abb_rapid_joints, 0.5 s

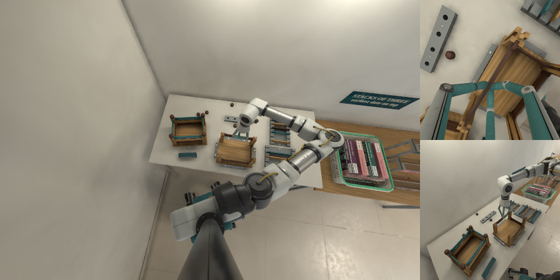R joints 68 82 -79 117 -99 80 63, 377 -357 143, 3 0 -100, -88 48 -2, 1, tips 0 -10 199, 4 4 198, -5 4 198. Torso joints 453. Base. Camera 32 -31 1134, 36 -12 -92, -34 -94 0
MoveAbsJ [68.0,82.4,-79.4,116.8,-98.9,80.0,63.4], vmax, fine, tool0;
g_MoveTo 1.2;
Set_thumb [0.0,-9.8,198.8];
Set_index [3.6,3.7,198.3];
Set_middle [-4.7,3.8,197.8];
Set_torso [453.2];
Set_base [0.0,0.0,0.0];

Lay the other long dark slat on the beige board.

MoveAbsJ [64.3,79.1,-87.2,112.5,-105.3,69.6,64.7], vmax, fine, tool0;
g_MoveTo 10.9;
Set_thumb [0.0,7.1,193.1];
Set_index [-13.5,-9.2,189.3];
Set_middle [11.1,-6.8,189.8];
Set_base [0.0,-0.2,0.0];
